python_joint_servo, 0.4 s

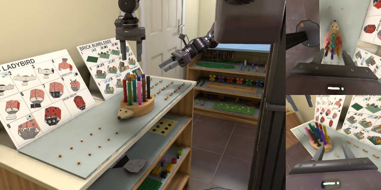R joints 52 88 -123 133 36 -6 -133, 368 -194 163, 76 50 -42, 55 -83 0, 60. L joints 113 12 -113 98 -69 20 73, 455 10 251, 0 0 -100, 98 -20 0, 60. Torso joints 809. Base. Camera 108 920 468, 29 -88 -36, -95 -30 -3
right.servo_j([0.911, 1.543, -2.144, 2.321, 0.624, -0.102, -2.319])
right.gripper.move(0.060)
left.servo_j([1.973, 0.214, -1.970, 1.705, -1.210, 0.343, 1.276])
left.gripper.move(0.060)
torso.move(0.809)
base.move(0.000, 0.000, 0.000)

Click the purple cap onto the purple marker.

finish()
